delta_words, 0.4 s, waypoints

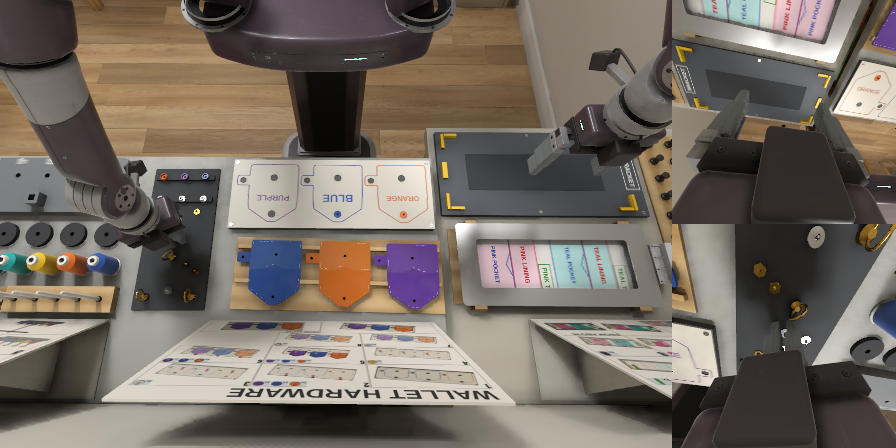R -321 659 194, 0 100 0, -91 0 -42, 9. L 373 504 271, 0 100 0, -100 0 1, 94. Base. Camera 682, 0 95 32, 100 0 0

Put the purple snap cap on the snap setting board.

R down 1 tipaway 0 close 9 L right 1 B500501500
